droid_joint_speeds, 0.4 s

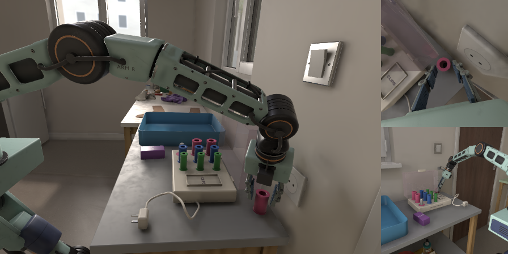R joints 15 66 14 47 13 60 -76, 757 -8 62, 21 38 -90, 87 -50 0, 48. Torso joints 300. Base. Camera 504 -469 415, 9 94 -32, 100 -8 5

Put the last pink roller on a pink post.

[0.00, 0.00, 0.00, 0.02, 0.00, -0.02, 0.02, 0.76, 0.000, 0.000, 0.000, 0.000]
